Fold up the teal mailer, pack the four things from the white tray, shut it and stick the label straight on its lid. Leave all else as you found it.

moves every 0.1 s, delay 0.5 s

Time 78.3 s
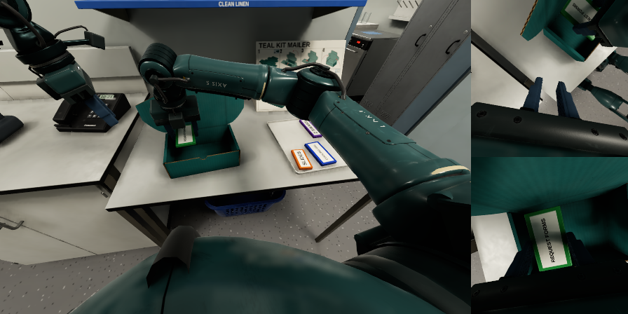C546 R465574346494596526597499525057e543532327 L428553335516598513562501422025e388530266 E483546

R500512500
hold
hold
hold
R500500500500500500515
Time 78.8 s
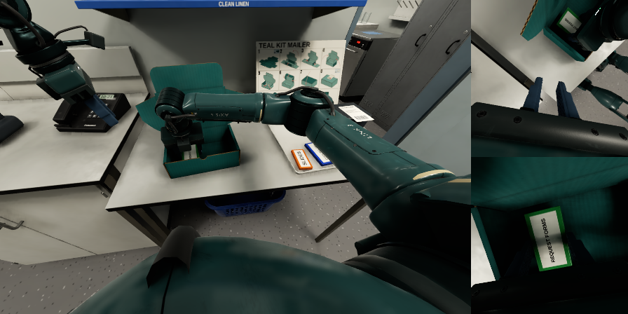C546 R465595346494596526597499525057e543543327 L428553335516598513562501422025e388530266 E483546

hold
hold
hold
hold
hold
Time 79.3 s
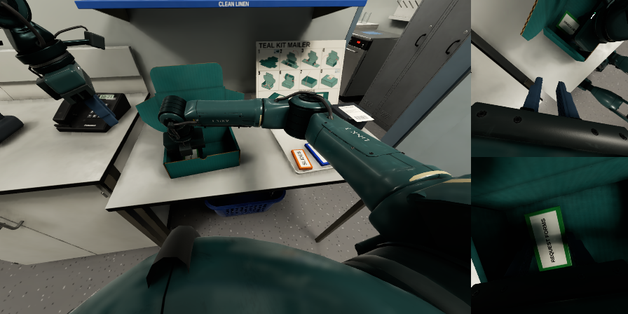C546 R465599346494596526597499525058e543544327 L428553335516598513562501422025e388530266 E483546

R501491501
R501475501
R503460501
R509453501
R522459504
R539473508
R552485510
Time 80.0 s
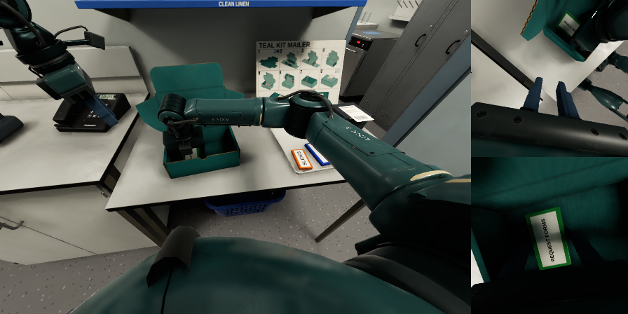C546 R465598346494596526597499525072e544544327 L428553335516598513562500422025e388530266 E483546

R557490510
R556491510500501500500e553495496
R556492510
R556493510
R557495509
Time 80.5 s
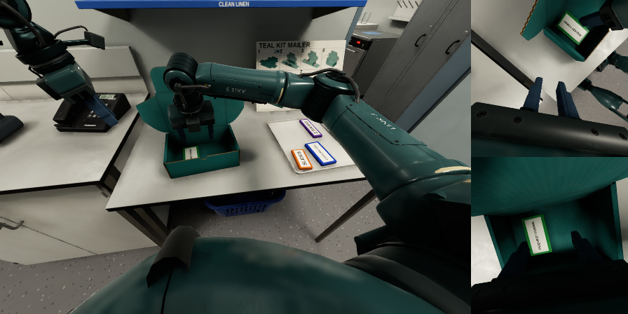C546 R477578348494596526597499525072e552534329 L428553335516598513562500422025e388530266 E483546

R556497507
R557501503
R557505501500501499500
R557508499
R556510497
